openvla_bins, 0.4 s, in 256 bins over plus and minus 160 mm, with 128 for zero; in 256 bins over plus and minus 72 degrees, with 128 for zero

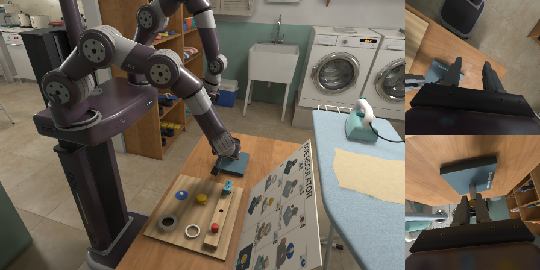R 107 79 946, 22 26 94, -95 -17 27, 17. L -5 -90 1017, -27 78 57, -5 -60 80, 46. Base. Camera 1453, 1 -86 -52

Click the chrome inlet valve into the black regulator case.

129 126 132 128 128 128 0 128 128 128 128 128 128 124 128 128 128
